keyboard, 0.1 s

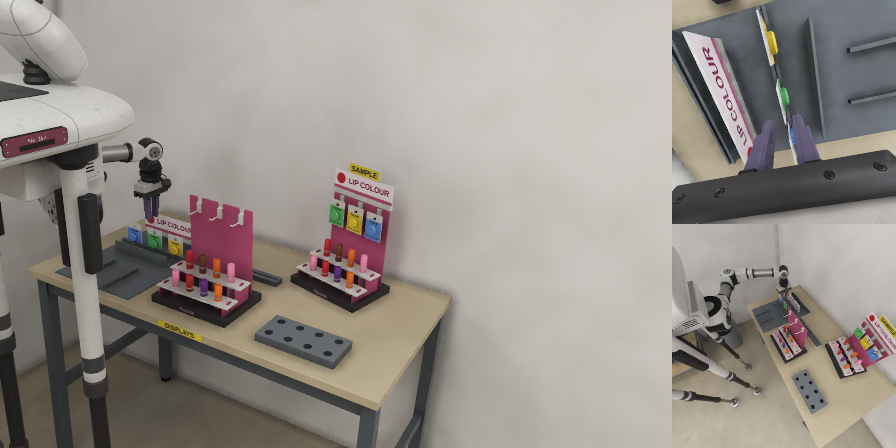R -547 809 1897, 0 100 0, -44 0 -90, 22. Base. Camera 948, 3 39 92, 100 -8 0

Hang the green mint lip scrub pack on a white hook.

> a1 f9 w1
